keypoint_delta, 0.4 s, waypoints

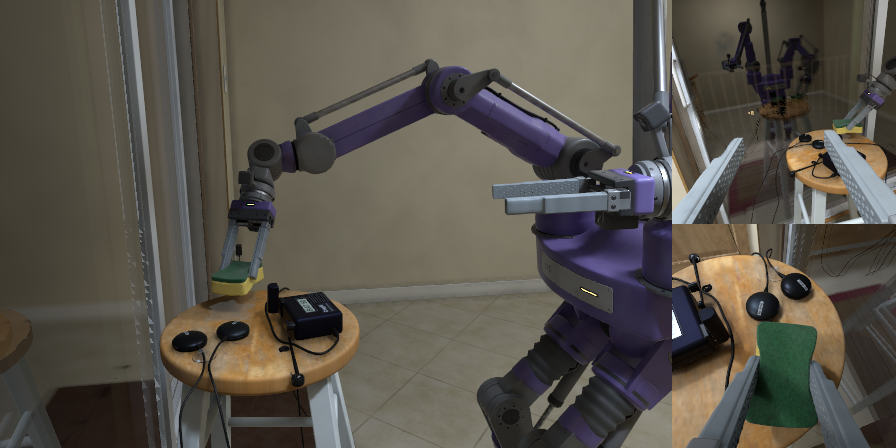R -178 303 846, -15 77 -63, -97 0 23, 46. L 201 111 559, -98 10 15, 15 1 99, 80. Camera 1110, 0 25 97, 100 0 0

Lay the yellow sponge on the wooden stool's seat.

R499543501499499500508500497 L500500500
